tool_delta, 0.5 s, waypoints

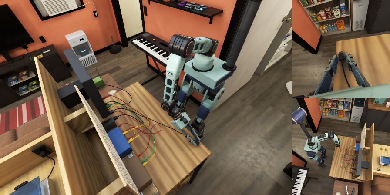R 209 865 387, 53 65 -54, -71 0 -70, 29. Base. Camera 889, -8 74 66, 99 11 0

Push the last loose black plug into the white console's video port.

R500500500500500500471 B500500500
